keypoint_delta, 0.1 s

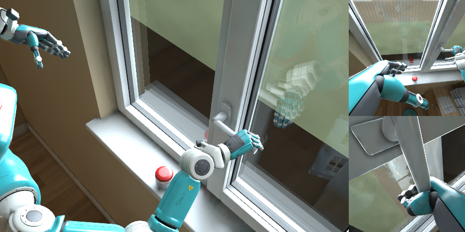R 190 665 502, 74 62 27, 51 -77 37, 0, tips 8 27 79, 13 25 80, 3 29 81, -8 29 81, -18 35 71. L -252 478 582, 55 67 -50, -46 -26 -85, 63, tips 10 8 81, 14 -69 82, 3 -70 83, -8 -70 80, -19 -69 68. Camera 2308, 0 75 66, 100 0 0

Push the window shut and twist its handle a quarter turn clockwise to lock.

R504502500492507506494508505t501493502i501503501m500502501r500500500l500502501 L500500501
